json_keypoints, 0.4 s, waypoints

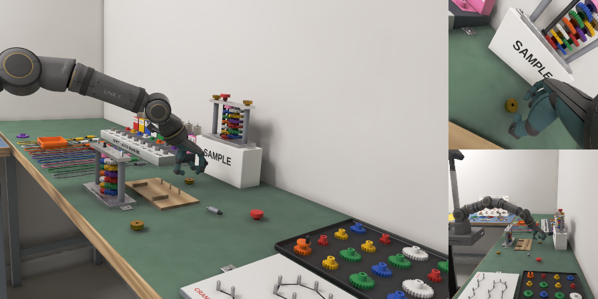R 697 -129 28, -1 0 -100, 98 -18 -1, 20, tips 14 17 91, 14 62 92, 5 37 62. Base. Camera 124 -975 333, 61 76 -22, 78 -62 7
{"arm": {"points": [698.0, -128.6, 147.9, 676.9, -125.0, 28.1, 716.2, -132.0, 27.7], "thumb": [13.8, 16.7, 90.7], "index": [13.9, 61.8, 91.7], "middle": [5.2, 36.6, 62.4]}, "base": [0.0, 0.0, 0.000]}

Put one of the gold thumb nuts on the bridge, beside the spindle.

{"arm": {"points": [702.2, -121.3, 126.7, 681.9, -118.5, 6.8, 722.2, -123.1, 6.7], "thumb": [13.6, 16.6, 90.9], "index": [13.6, 62.7, 91.9], "middle": [5.5, 36.6, 62.9]}, "base": [0.0, 0.2, 0.000]}
